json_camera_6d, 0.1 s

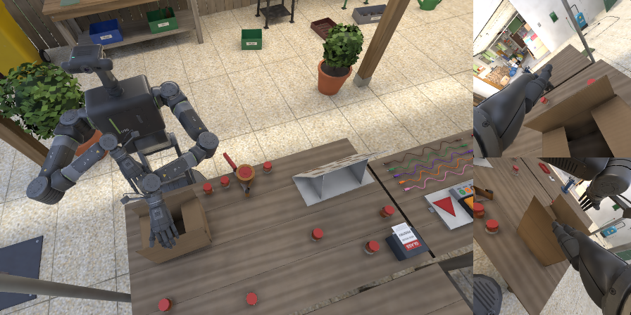R -430 93 1130, 7 54 84, 66 60 -45, 30, tips 55 104 75, 27 143 97, 4 153 102, -18 145 97, -40 123 86. L -282 305 971, 14 73 67, -31 -61 73, 0, tips 55 -104 75, 21 -93 127, 3 -101 131, -13 -97 125, -33 -84 110. Base. Camera 1281, -5 -54 -84
{"right": {"position": [-0.430, 0.093, 1.130], "rotation": [0.746, -0.586, 0.316, 0.662, 0.602, -0.447], "gripper": 0.030, "thumb": [0.055, 0.104, 0.075], "index": [0.027, 0.143, 0.097], "middle": [0.004, 0.153, 0.102], "ring": [-0.018, 0.145, 0.097], "little": [-0.040, 0.123, 0.086]}, "left": {"position": [-0.282, 0.305, 0.971], "rotation": [-0.941, 0.309, -0.140, -0.310, -0.615, 0.726], "gripper": 0.000, "thumb": [0.055, -0.104, 0.075], "index": [0.021, -0.093, 0.127], "middle": [0.003, -0.101, 0.131], "ring": [-0.013, -0.097, 0.125], "little": [-0.033, -0.084, 0.110]}, "base": [0.000, 0.000, 0.000]}

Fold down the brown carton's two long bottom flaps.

{"right": {"position": [-0.409, 0.105, 1.156], "rotation": [0.752, -0.581, 0.312, 0.655, 0.608, -0.449], "gripper": 0.030, "thumb": [0.056, 0.103, 0.075], "index": [0.027, 0.143, 0.097], "middle": [0.004, 0.153, 0.102], "ring": [-0.018, 0.145, 0.097], "little": [-0.040, 0.123, 0.086]}, "left": {"position": [-0.281, 0.318, 0.992], "rotation": [-0.941, 0.309, -0.140, -0.310, -0.614, 0.726], "gripper": 0.000, "thumb": [0.055, -0.104, 0.074], "index": [0.021, -0.090, 0.127], "middle": [0.003, -0.097, 0.130], "ring": [-0.013, -0.093, 0.125], "little": [-0.033, -0.084, 0.110]}, "base": [0.000, 0.000, 0.000]}
